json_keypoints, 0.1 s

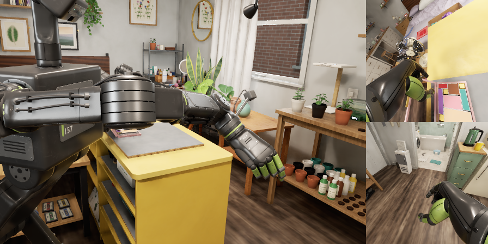R 630 50 189, 41 38 -83, 67 -74 -1, 32, tips 16 14 124, 15 79 125, 6 44 74, -10 40 66, -22 39 59. L -151 719 153, 2 4 -100, 91 -42 0, 22, tips 15 -21 124, 15 -72 125, 7 -43 74, -10 -40 66, -21 -39 60. Base. Camera 560 -669 511, -22 93 -28, 97 25 4
{"right": {"points": [580.2, 4.3, 287.9, 612.3, 69.4, 188.9, 647.2, 30.8, 188.5], "thumb": [15.5, 14.3, 124.3], "index": [15.2, 78.9, 125.4], "middle": [6.1, 43.7, 74.4], "ring": [-10.1, 40.3, 65.6], "little": [-21.7, 39.3, 59.1]}, "left": {"points": [-153.7, 714.3, 272.7, -132.7, 710.3, 152.8, -170.3, 727.9, 152.8], "thumb": [14.9, -21.4, 124.2], "index": [15.0, -72.4, 125.1], "middle": [6.6, -43.4, 74.2], "ring": [-9.8, -40.2, 65.9], "little": [-21.3, -39.0, 59.6]}, "base": [0.0, 0.0, 0.000]}

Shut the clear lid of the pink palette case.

{"right": {"points": [581.6, 4.6, 287.0, 613.5, 69.7, 188.0, 648.3, 31.2, 187.5], "thumb": [15.6, 13.8, 124.2], "index": [15.2, 78.5, 125.3], "middle": [6.1, 43.7, 74.5], "ring": [-10.1, 40.4, 65.3], "little": [-21.5, 39.4, 58.9]}, "left": {"points": [-154.4, 705.5, 282.4, -134.5, 701.5, 162.3, -173.5, 716.1, 162.6], "thumb": [15.0, -21.2, 124.2], "index": [14.9, -72.7, 125.1], "middle": [6.6, -43.5, 73.9], "ring": [-9.8, -40.2, 65.6], "little": [-21.0, -39.2, 58.9]}, "base": [0.0, -0.1, 0.000]}
